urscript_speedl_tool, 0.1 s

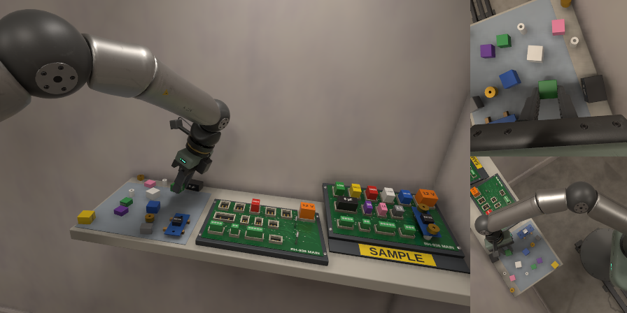R -128 355 656, -39 92 11, 39 6 92, 27. Base. Camera 401, 2 37 93, 100 -6 0

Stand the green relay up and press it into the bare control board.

speedl(in_tool([0.013, 0.004, -0.003, -0.06, 0.35, 1.54]), a=5)
rq_move(255)
set_base([0.000, 0.000, 0.00])
